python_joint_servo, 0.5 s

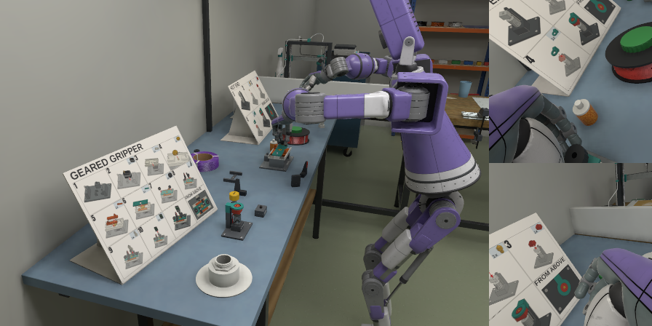R joints 100 87 -76 131 -142 76 -45, 497 -371 226, 66 24 -71, 35 -94 0, 30, tips 16 16 107, 16 78 108, 6 44 74, -10 40 66. L joints 110 26 -101 103 58 -50 51, 503 -49 79, 0 -4 -100, -77 64 -2, 19, tips 16 -28 125, 24 -64 125, 6 -61 125, -10 -43 55. Torso joints 473. Base. Camera 162 1513 657, 28 -87 -39, -95 -31 0
right.servo_j([1.749, 1.518, -1.334, 2.288, -2.477, 1.323, -0.778])
right.gripper.move(0.030)
right.move_thumb(0.016, 0.016, 0.107)
right.move_index(0.016, 0.078, 0.108)
right.move_middle(0.006, 0.044, 0.074)
right.move_ring(-0.010, 0.040, 0.066)
left.servo_j([1.913, 0.459, -1.766, 1.799, 1.017, -0.866, 0.890])
left.gripper.move(0.019)
left.move_thumb(0.016, -0.028, 0.125)
left.move_index(0.024, -0.064, 0.125)
left.move_middle(0.006, -0.061, 0.125)
left.move_ring(-0.010, -0.043, 0.055)
torso.move(0.473)
base.move(0.000, 0.000, 0.000)

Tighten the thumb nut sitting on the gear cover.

right.move_index(0.016, 0.078, 0.107)
right.move_ring(-0.010, 0.040, 0.065)
left.servo_j([1.911, 0.458, -1.768, 1.798, 1.014, -0.866, 0.891])
left.gripper.move(0.052)
left.move_thumb(0.015, -0.011, 0.124)
left.move_index(0.024, -0.082, 0.125)
left.move_middle(0.006, -0.081, 0.125)
left.move_ring(-0.010, -0.040, 0.062)
